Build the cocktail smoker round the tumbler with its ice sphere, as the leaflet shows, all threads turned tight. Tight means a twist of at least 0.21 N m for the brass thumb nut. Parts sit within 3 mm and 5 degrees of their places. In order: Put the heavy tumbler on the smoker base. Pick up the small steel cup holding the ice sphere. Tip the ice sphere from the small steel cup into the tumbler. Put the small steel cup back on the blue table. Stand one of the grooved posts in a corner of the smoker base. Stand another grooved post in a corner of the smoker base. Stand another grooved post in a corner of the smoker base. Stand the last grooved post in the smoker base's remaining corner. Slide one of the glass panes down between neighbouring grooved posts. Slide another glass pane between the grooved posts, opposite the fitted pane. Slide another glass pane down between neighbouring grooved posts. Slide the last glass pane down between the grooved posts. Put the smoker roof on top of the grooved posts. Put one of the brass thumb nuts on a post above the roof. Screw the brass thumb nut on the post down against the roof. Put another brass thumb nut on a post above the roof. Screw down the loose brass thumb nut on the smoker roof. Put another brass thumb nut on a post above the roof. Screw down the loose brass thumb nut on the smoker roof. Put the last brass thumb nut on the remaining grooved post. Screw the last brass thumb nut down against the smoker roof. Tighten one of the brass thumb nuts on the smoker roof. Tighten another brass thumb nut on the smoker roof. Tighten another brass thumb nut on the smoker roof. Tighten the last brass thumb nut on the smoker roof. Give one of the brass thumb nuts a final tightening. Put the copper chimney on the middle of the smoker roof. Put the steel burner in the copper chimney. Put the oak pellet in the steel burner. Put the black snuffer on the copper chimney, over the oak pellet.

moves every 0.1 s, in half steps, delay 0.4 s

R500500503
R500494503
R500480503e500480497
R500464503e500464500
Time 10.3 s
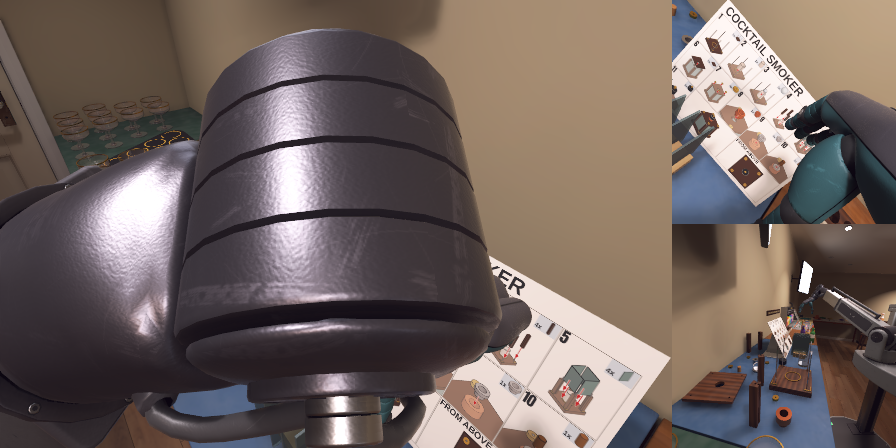C535 R516565294500600500561500579093t515490622i521603619m504605623r487605619l472601598e480525275

R500452503e500452500
R500448503e500450500
R500452503e501454498
R500456503e500456497
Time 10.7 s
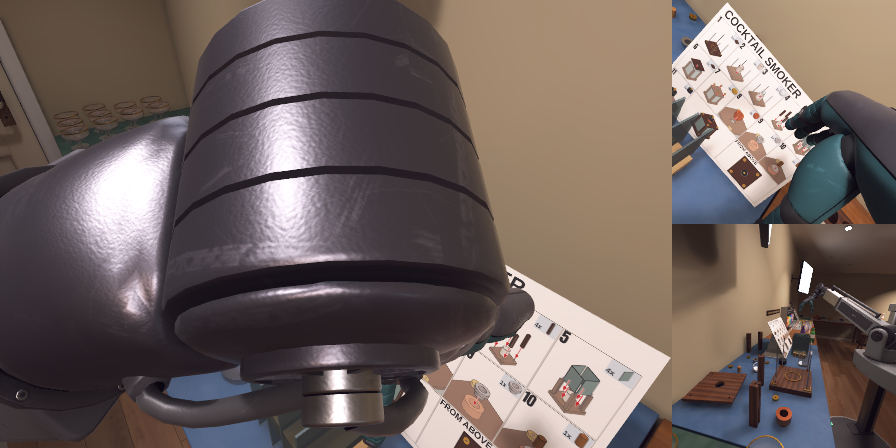C535 R516561294500600501561500579093t515490622i521603619m504605623r487605619l472601598e480521275

R500464503e500462500
R500480503e498478499
hold
hold
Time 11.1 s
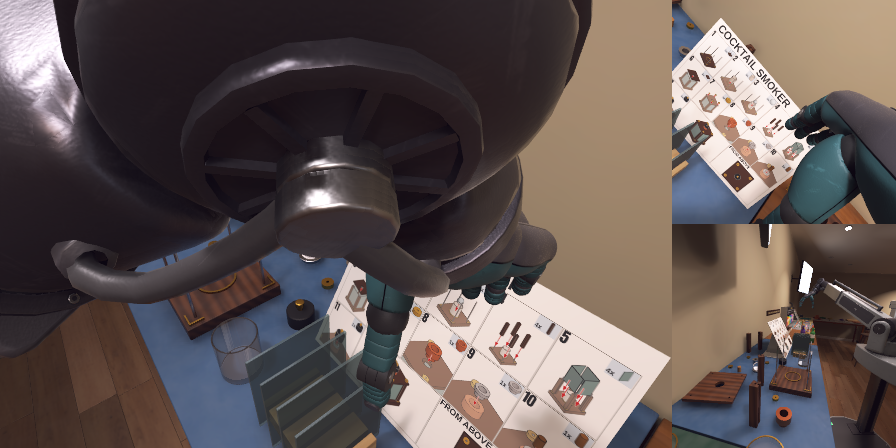C535 R516550294500600501561500579093t515490622i521603619m504605623r487605619l472601598e480511275

hold
hold
hold
R515498519499504502500
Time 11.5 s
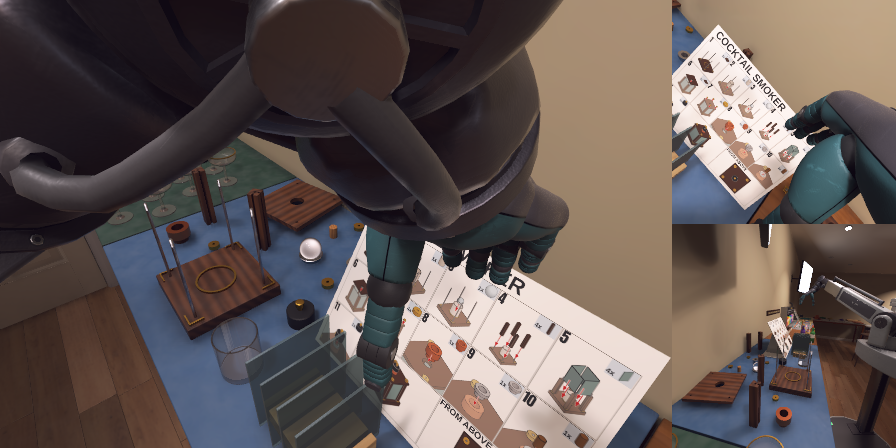C535 R516548294500600501561500579093t515490622i521603619m504605623r487605619l472601598e479508275

R530496540498510503500
R544496558495516504500
R554494571494520505500
R561494582495522506500
R567494586495522506500
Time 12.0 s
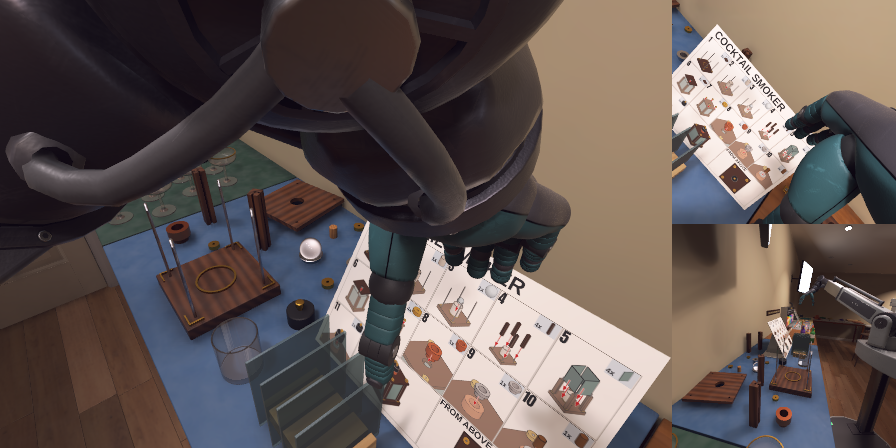C535 R518548296499600500563501578093t515490622i521603619m504605623r487605619l472601598e482507279

R568494589494524505500
R568494589494524505500
R565494587494522505500
R563494583495522506500
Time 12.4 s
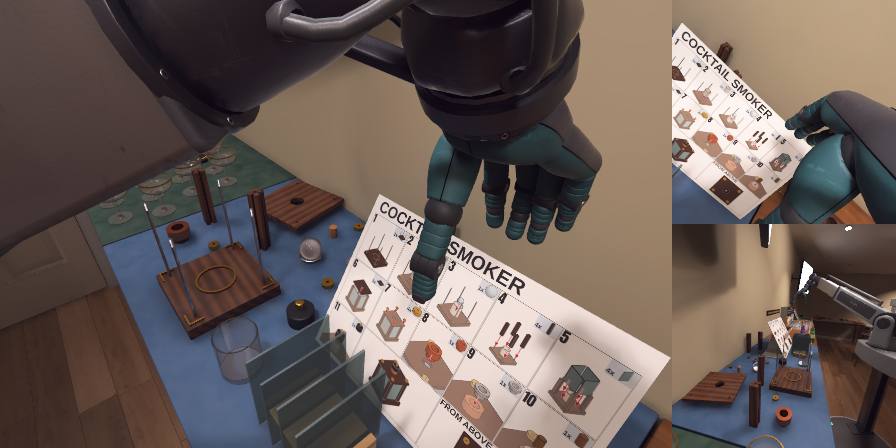C535 R530547312494600496573507567093t515490622i521603619m504605623r487605619l472602598e493504296

R554496571496520505500
R543496555496514502500
R524498531497508500500
hold
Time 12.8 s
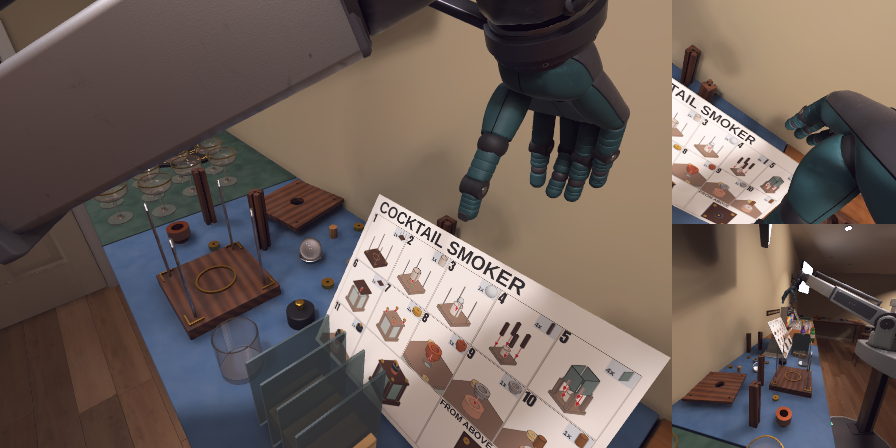C535 R544546330487599493583515553093t515490622i521603619m504605623r487605619l472602598e507501316

hold
hold
hold
hold
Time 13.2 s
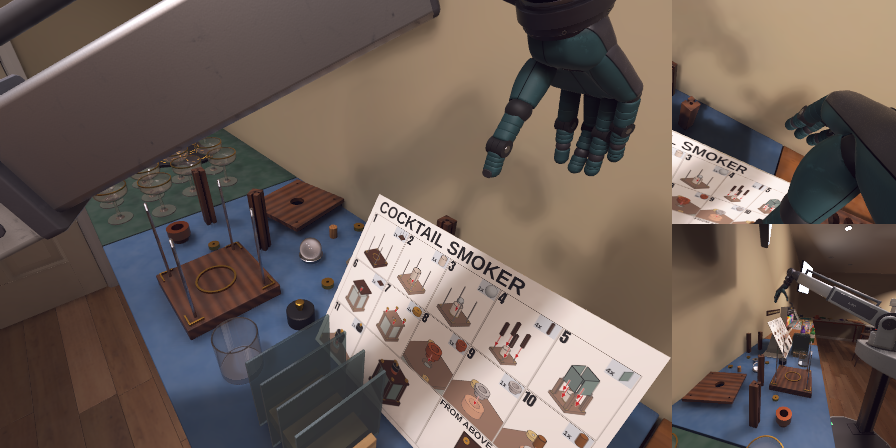C535 R551545340484598492588518545093t515490622i521603619m504605623r487605619l472602598e513500325

hold
B497501500
B488506500
B475512500
B464518500
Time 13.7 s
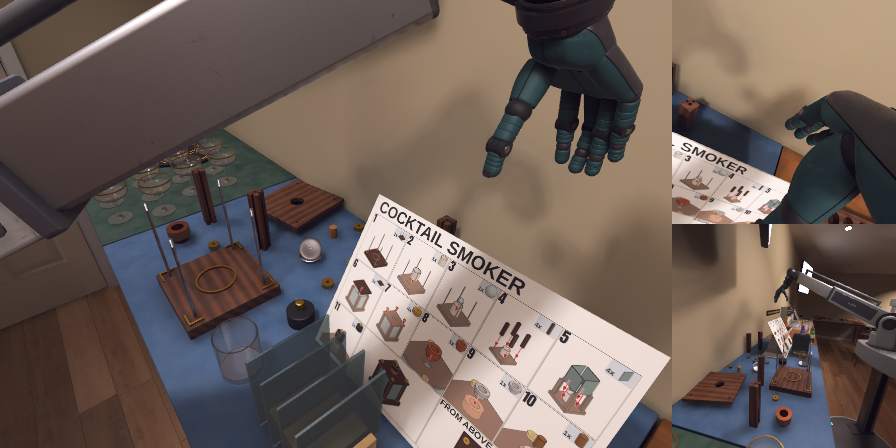C535 R551545339485598492588517545093t515490622i521603619m504605623r487605619l472602598e513500325

B454522500
B449524500
B447525500
B448525500
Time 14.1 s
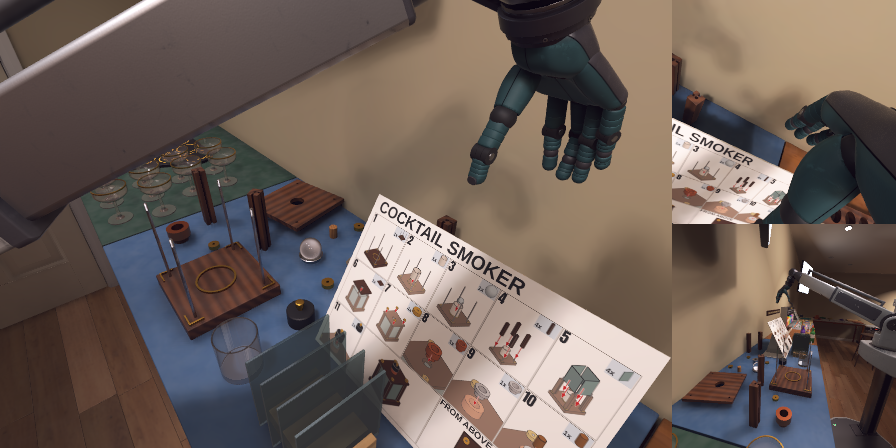C535 R542545335484598492588518545093t515490622i521603619m504605623r487605619l472602598e503500320

B452523500
B459520500
B470515501
B482509501
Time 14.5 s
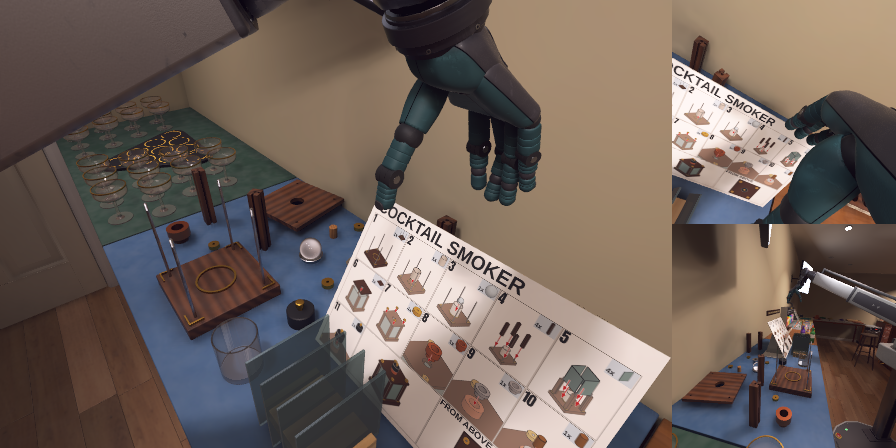C535 R519545323485598492588517545093t515490622i521603619m504605623r487605619l472602598e481500308

hold
hold
hold
hold
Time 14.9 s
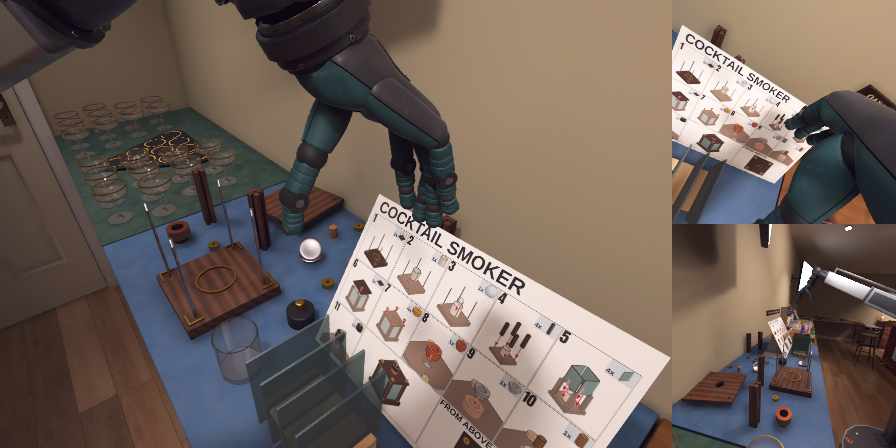C535 R504544317485599492588517545093t515490622i521603619m504605623r487605619l472602598e467500302

hold
hold
hold
R487512513
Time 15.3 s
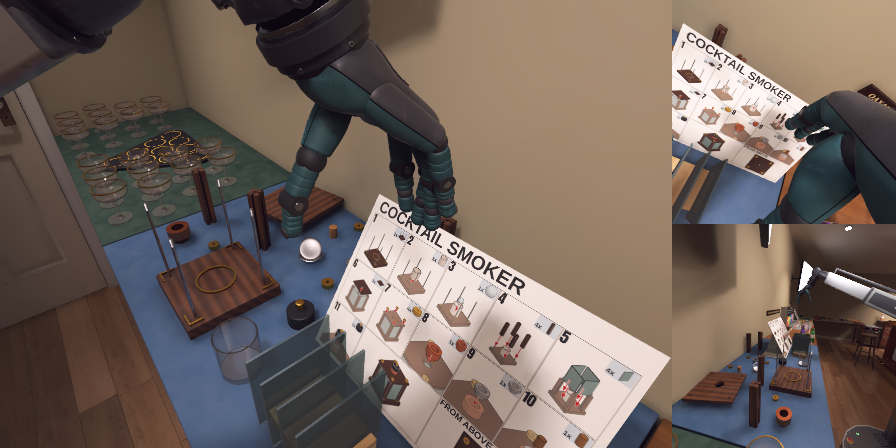C535 R505545317485598492588517545093t515490622i521603619m504605623r487605619l472602598e467500302

R472526527501502498500
R458540538501502496500
R448550546502502494500
R442556549504502495500
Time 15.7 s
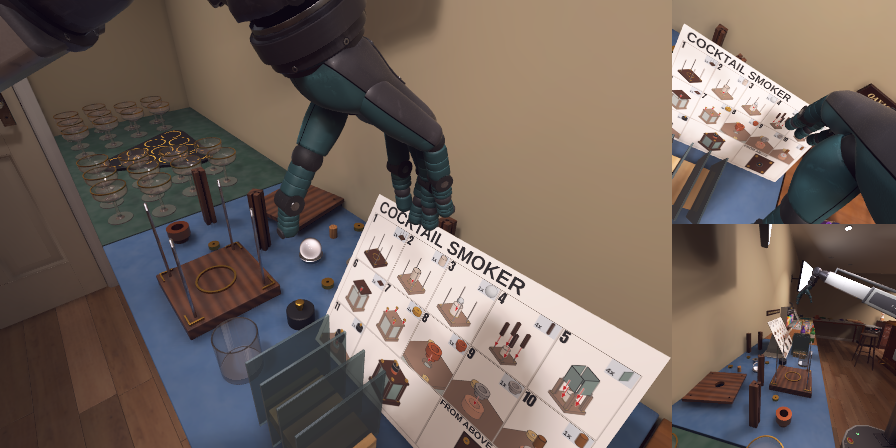C535 R504546318485598492588517545093t515490622i521603619m504605623r487605619l472602598e466501303

R440560552504504495500
R439560554504504495500
R438560555504502495500
R439560554502502494500
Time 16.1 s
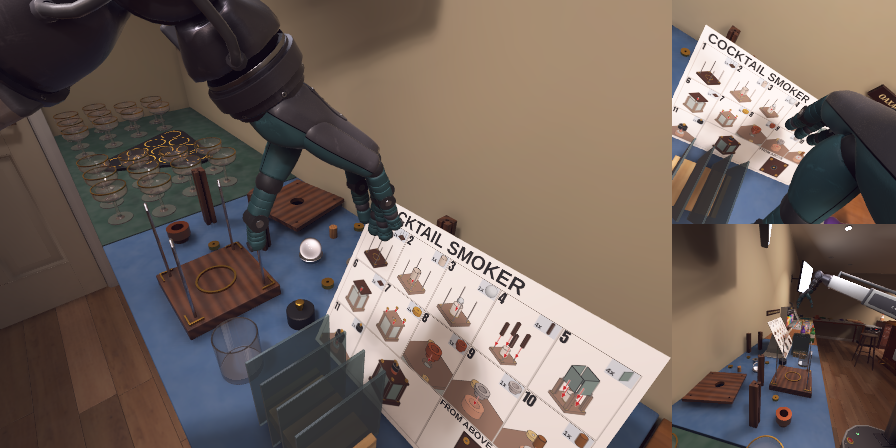C535 R493556327488599494589513544093t515490622i521603619m504605623r487605619l472602598e453511309

R440560552502504494500
R439562554504504495500
R440562552504502495500
R441566551504502495500
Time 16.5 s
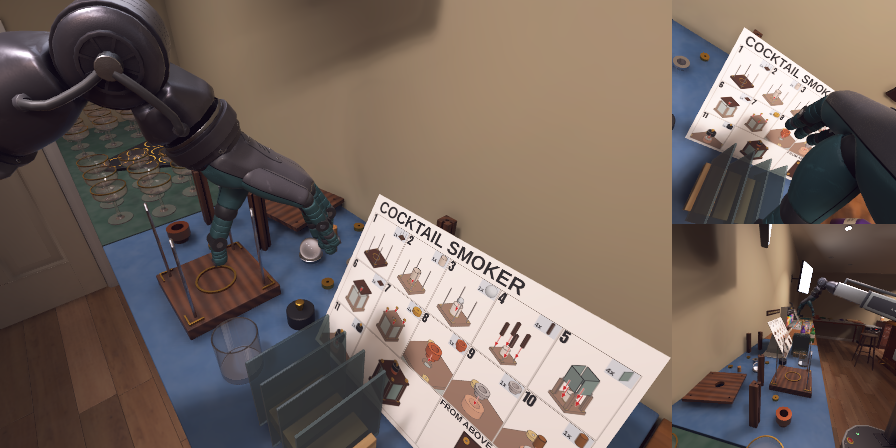C535 R480569338493600496590509542093t515490622i521603619m504605623r487605619l472602598e437524318

R446568547504502495500
R454578543504502495500
R462584536502502497500
R473584525501502498500
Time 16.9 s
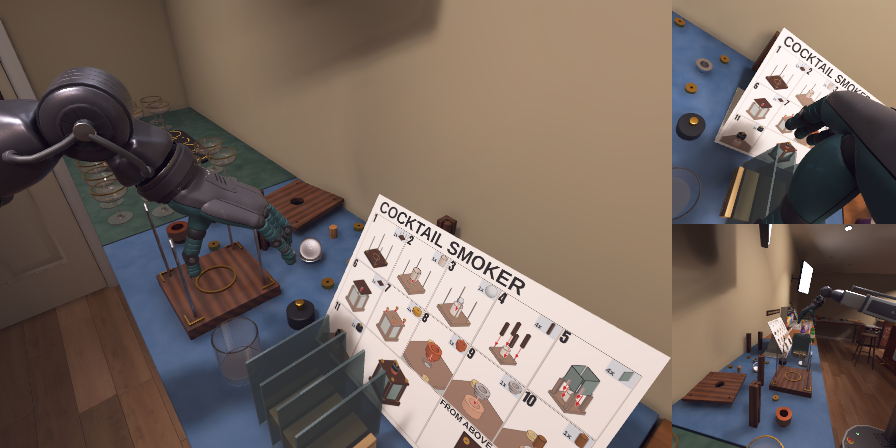C535 R467583349497600498592504540093t515490622i521603619m504605623r487605619l472602598e422537326

R482582517
R491570508
R496552505
R500528503
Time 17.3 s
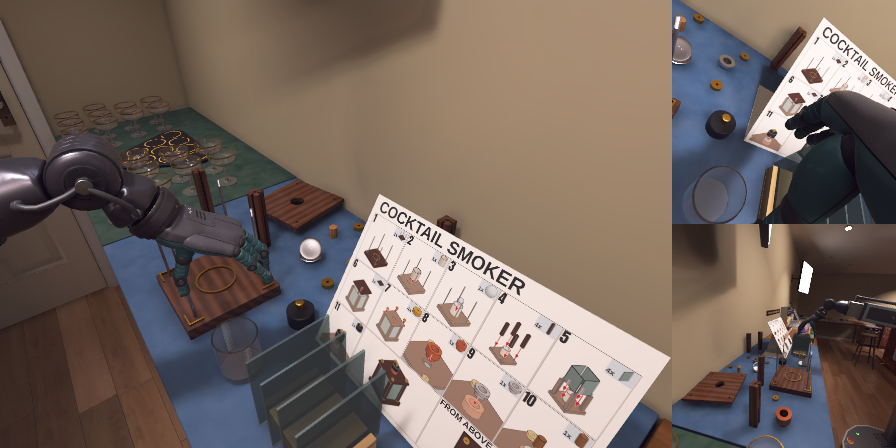C535 R458601357499600500592501538093t515490622i521603619m504605623r487605619l472602598e412553331

hold
hold
hold
hold
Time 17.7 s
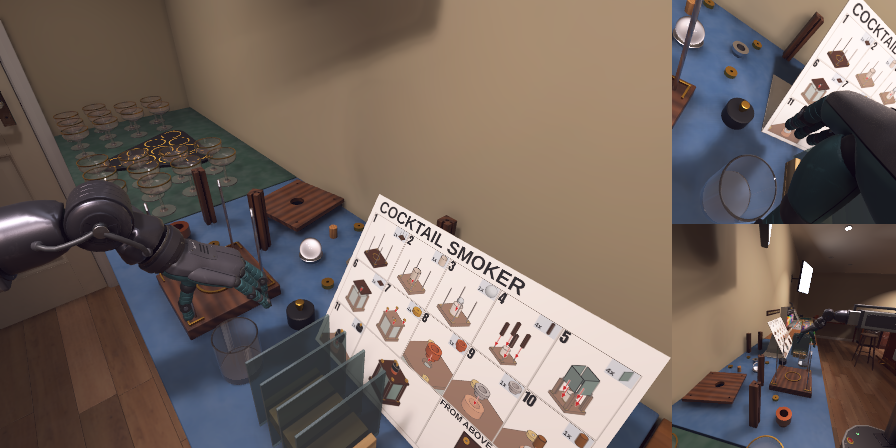C535 R456613358499600500592501538093t515490622i521603619m504605623r487605619l472602598e410562332

hold
hold
R503500502
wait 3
R502518501
R500536503
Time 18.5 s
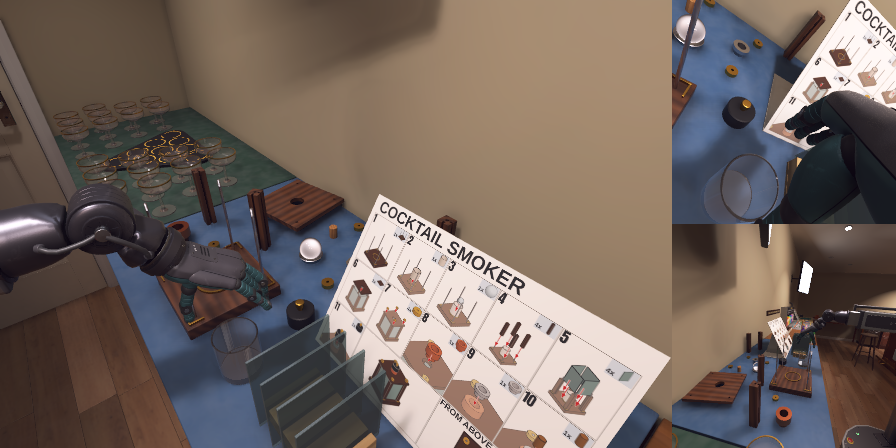C535 R457613358499600500592501538093t515490622i521603619m504605623r487605619l472602598e411562332

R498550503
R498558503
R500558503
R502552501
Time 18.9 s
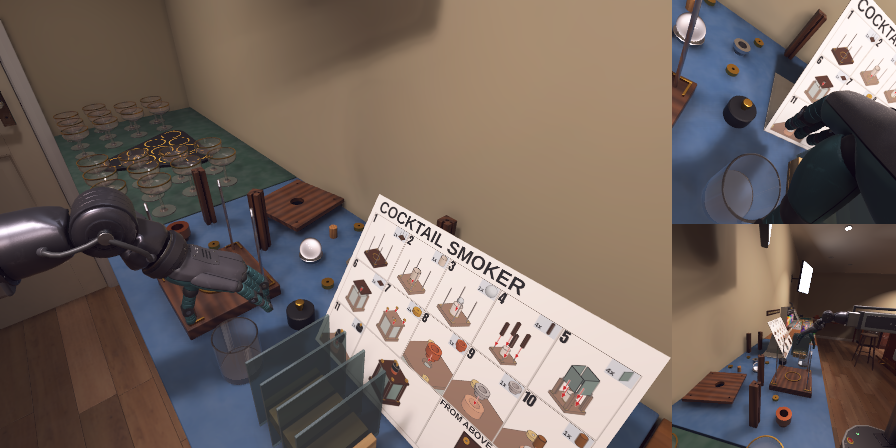C535 R456617358499600500592501538093t515490622i521603619m504605623r487605619l472602598e411565332

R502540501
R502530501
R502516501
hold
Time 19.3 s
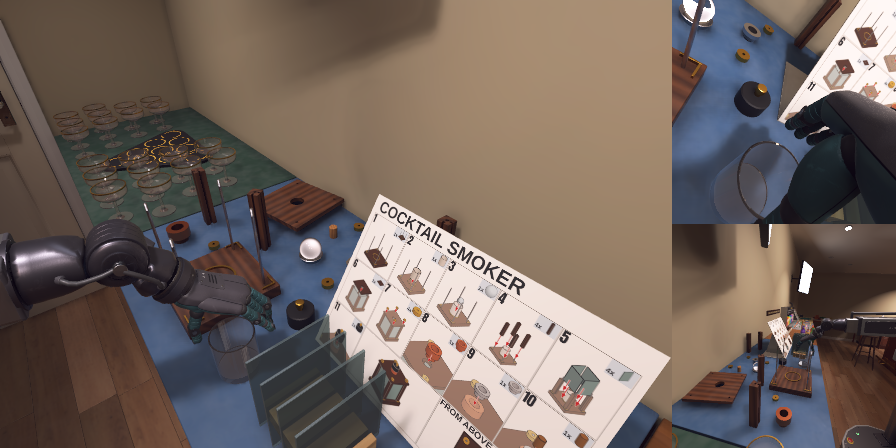C535 R456628359499600500592501538093t515489622i521603619m504605623r487605619l472602598e411575332

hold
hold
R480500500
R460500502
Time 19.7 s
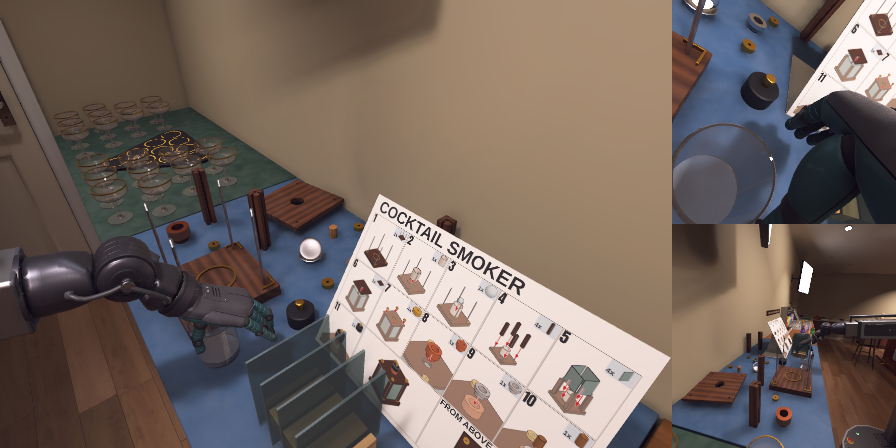C535 R456633359499600500593501538093t515490622i521603619m504605623r487605619l472602598e411578332

R454500520
R457500540
R467500540
R479500531500500500500
R491500518
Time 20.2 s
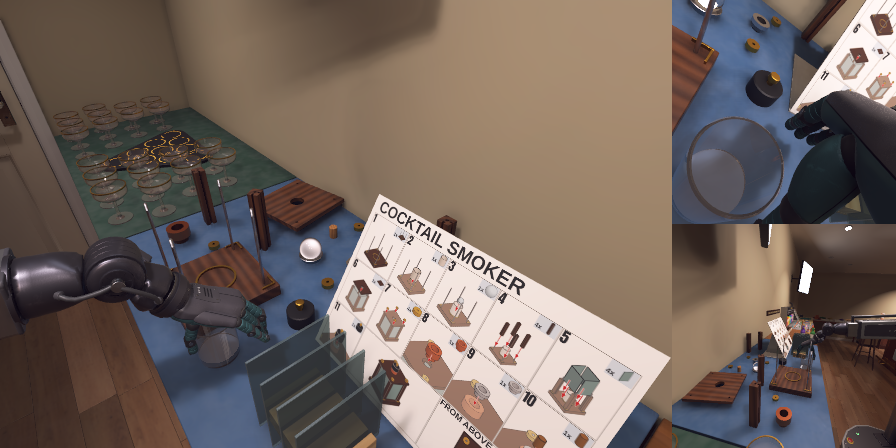C535 R450633359500600500593500538093t515490622i521603619m504605623r487605619l472602598e404578333

hold
hold
hold
Rt500504500i500497501m500497500r500497500l500498501
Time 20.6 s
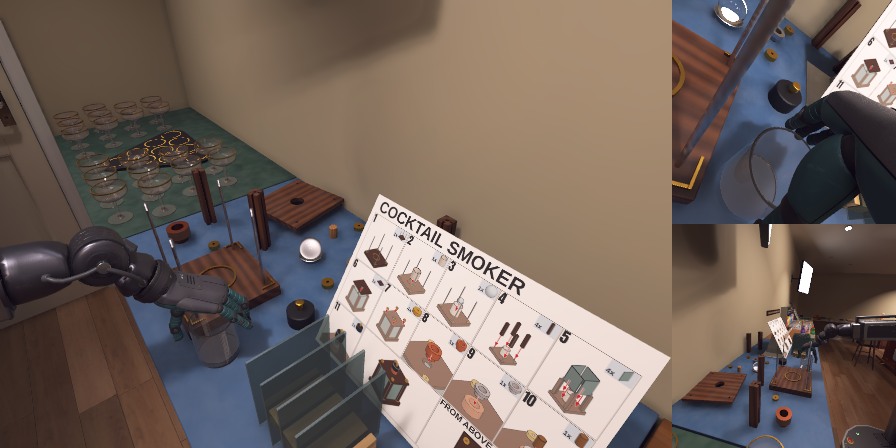C535 R444632367500600500593500538093t515490622i521603619m504605623r487605619l472602598e400578338

Rt500505500i500496501m500495500r500495500l500497502
Rt500505500m500495500
Rt500505500i500497501m500495500r500496500
Rt500505500i500499500m500495500r500496500l500497501
Rt500505500m500495500r500495500l500497502
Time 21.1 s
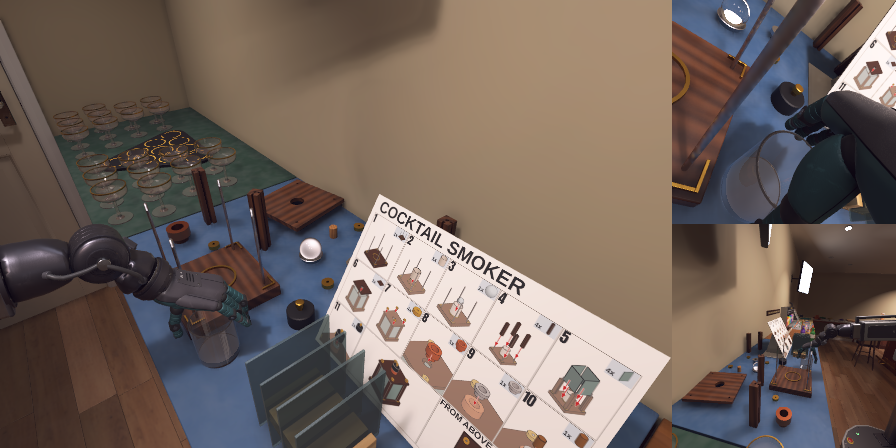C535 R444632367500600500593500538093t515493622i521601620m504603623r488603620l472600599e400578338

Rt500505500i500499500m500495500r500496500
Rt500505500i500500501m500495500r500496500l500501500
Rt500505500i500497501m500495500r500496500l500499501
Ri500494502m500495500r500496500l500497502
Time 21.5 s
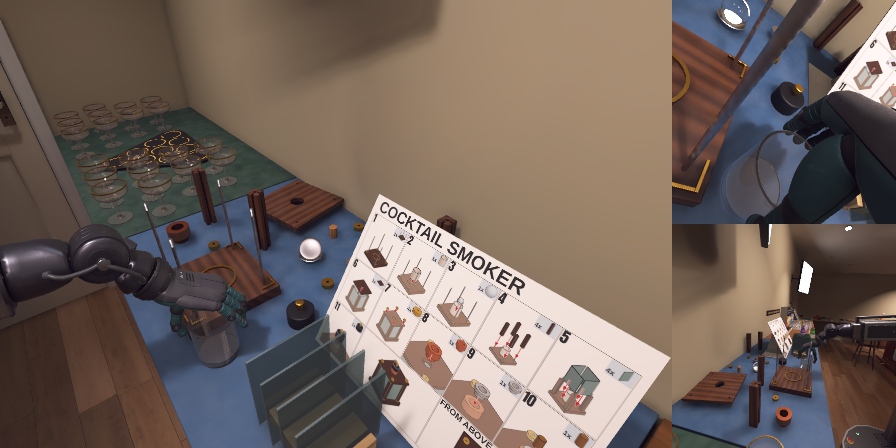C535 R444632367500600500593500538084t515499622i521599620m504597623r488597620l472597601e400578338

Rt500499500i500499500m500495500r500496500
Ri500499500m499500500r500496500l501496502
Ri500497501r500496500l501496502
Ri500497501m500501500r500496500l501496502
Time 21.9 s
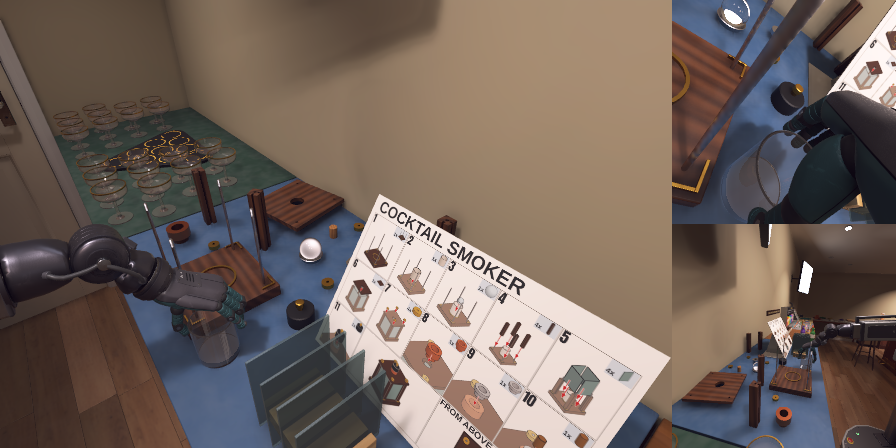C535 R444632367500600500593500538076t515503622i521596621m504591623r488592620l472595602e400578338

Rr500496500l500496501
Rt500505500m501498500r500501500l500499500
Rt500517500i500494501m500495500
Rt501528498i499487502m500491500
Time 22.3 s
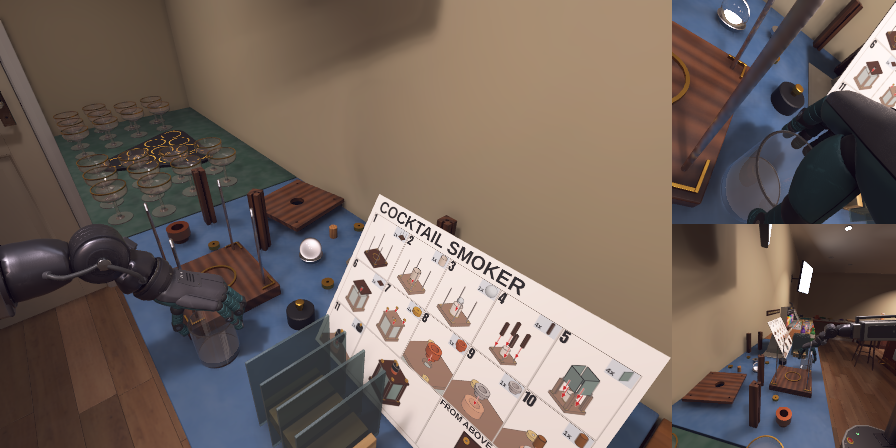C535 R444632367500600500592500538076t515502622i521593622m503591623r488588620l472590604e400578338

R502488501t501531496i499485501m500490499
R502468501t501531495i499483501m500488499
R500440500m500487499r500497500l500498501
R500414500i500485501
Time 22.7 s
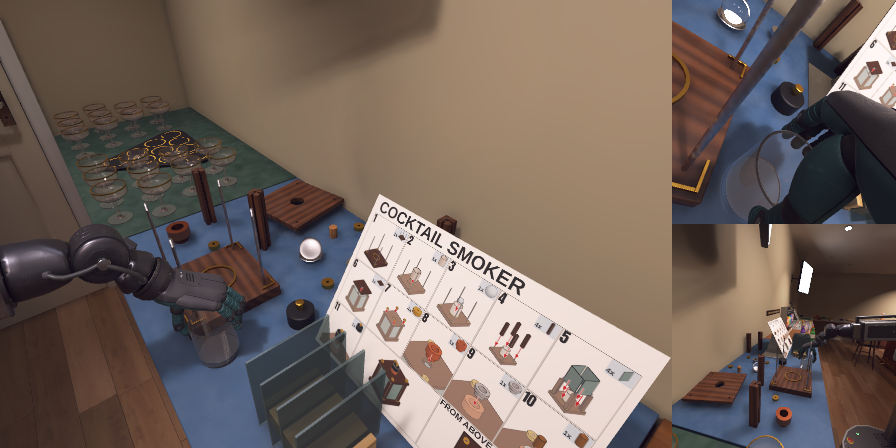C535 R444632367500600500593500538072t516505622i521593622m504591623r488588620l472589604e400578338

R500398500
R502394501t501531495m501486499r500497500
R502390501
R502390501
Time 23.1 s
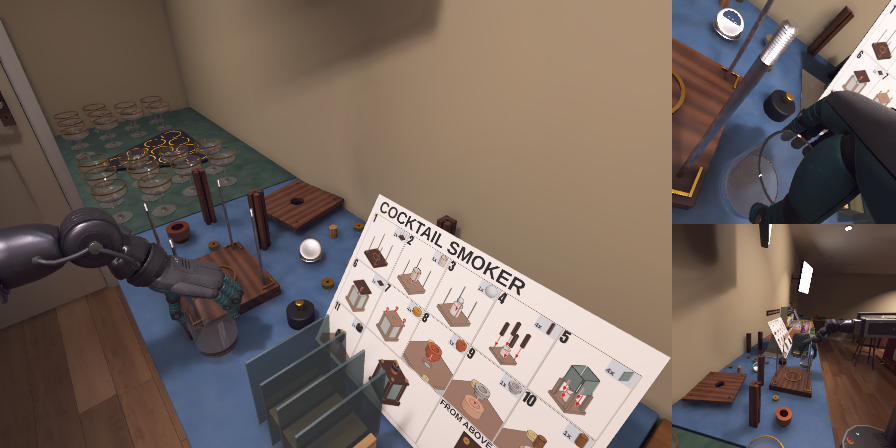C535 R444620367500600500593500538069t516506622i521590622m503591623r488587620l472588605e399568338

R500388500
R502390501
R500394510500498500500
R495400524500494500500
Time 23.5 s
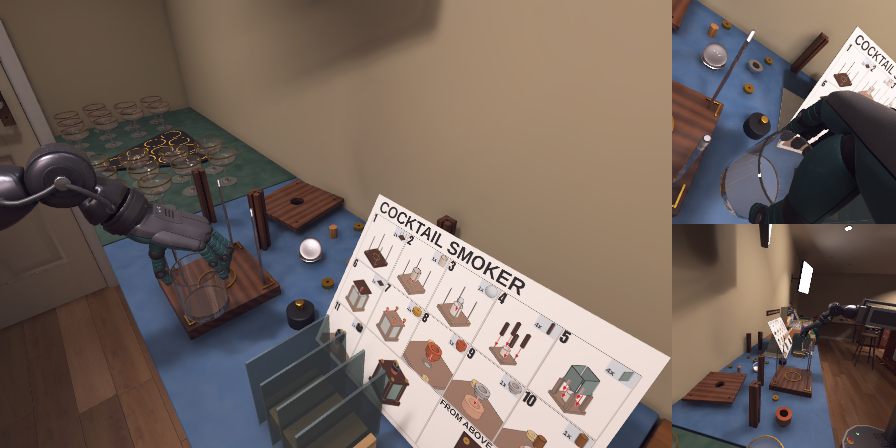C535 R444596367500600500592500538069t516506623i522589623m504590623r488587620l472587605e400549338

R488432549500488500500
R481480578500480500500
R475516599500474500500
R475530602500472500500
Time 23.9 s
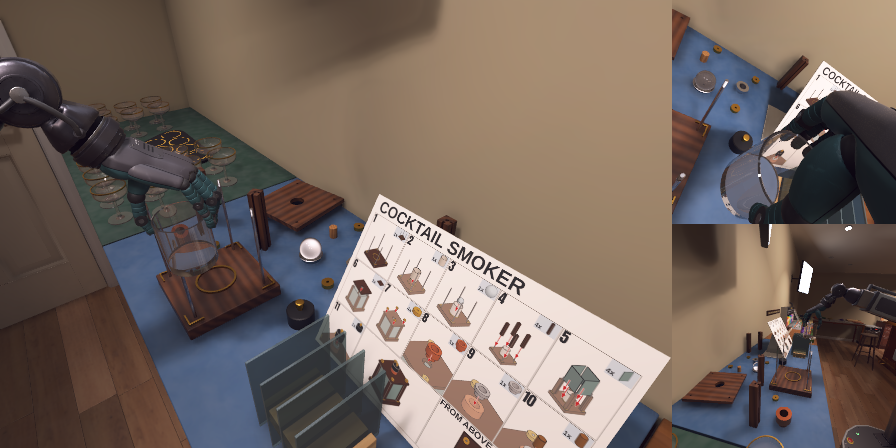C535 R443573369500600500592500540069t516506623i522589623m504590623r488587620l472587605e400530340

R475536602500472500500
R475544599502474501500
R478558584502478501500
R485580559500484500500t500531494i499487501m501487499r500496500
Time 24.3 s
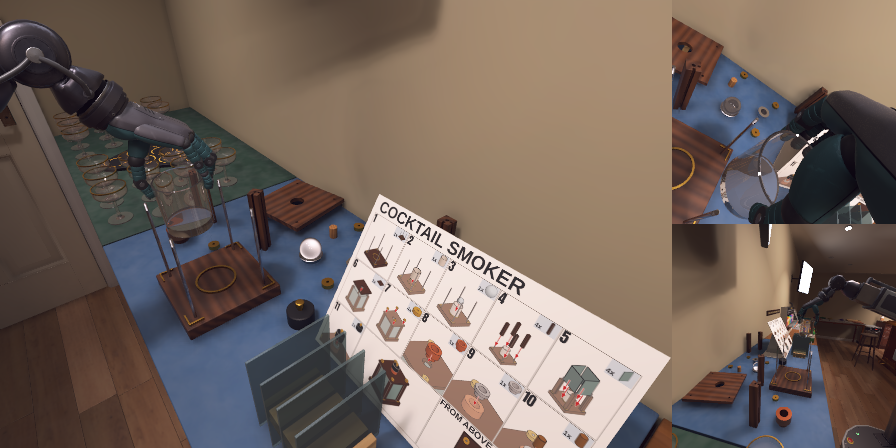C535 R438573388500600500583500555069t516506623i522589623m504590623r487587620l472587605e399530354

R492598534503490500500
R499606514503496500500
R502604501
R502602497
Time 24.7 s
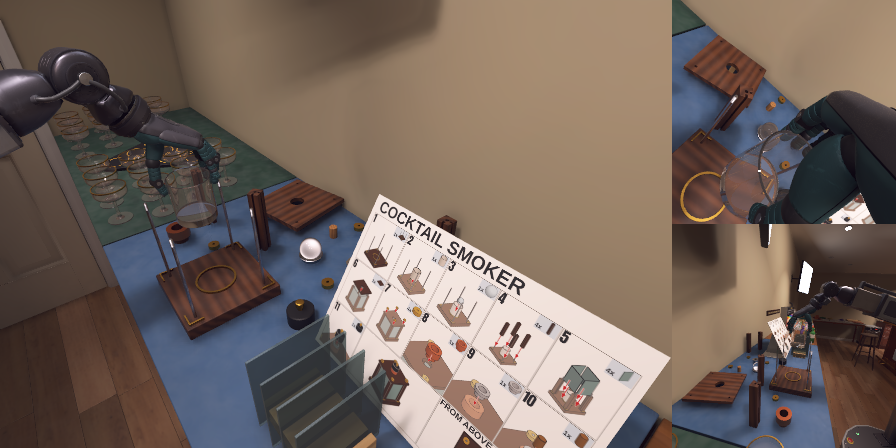C535 R433587406500600499573501568069t516506623i522589623m504590623r487586620l472587605e399540367

R502586497
R503564500
R502538501
R500516500
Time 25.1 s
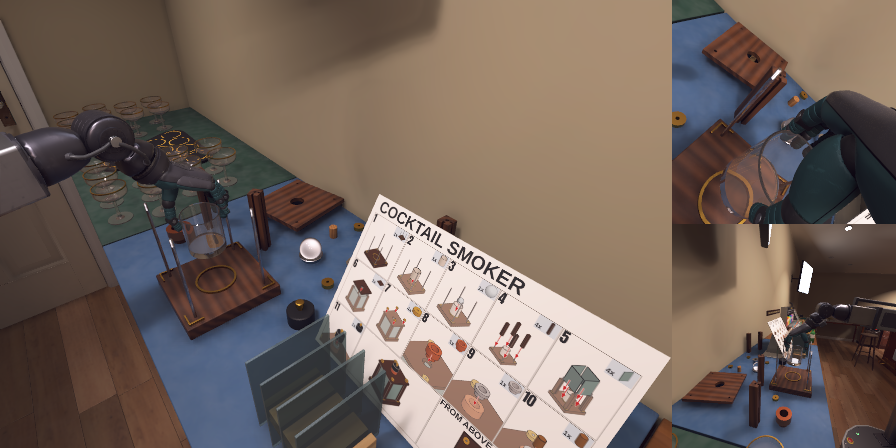C535 R432610408500600500572500570069t516506622i522590623m504590623r487586620l472587605e398560367

hold
R501498498
hold
Rt499531494i498486501r501496500
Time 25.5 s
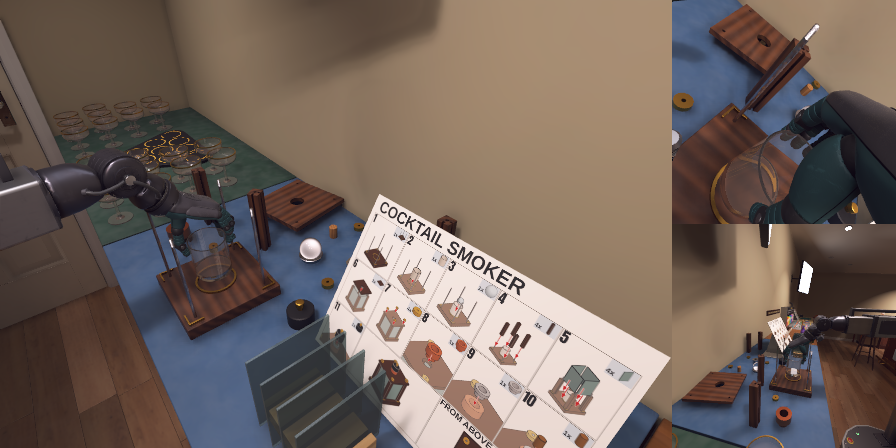C535 R432619408500600500572500569069t516506623i522590623m504590623r487586620l472587605e398568367

hold
R503502500497500500500
R503508500496500499500
R503510500495500496500
R501510498495500496500
R501508498
R500508500497500500500
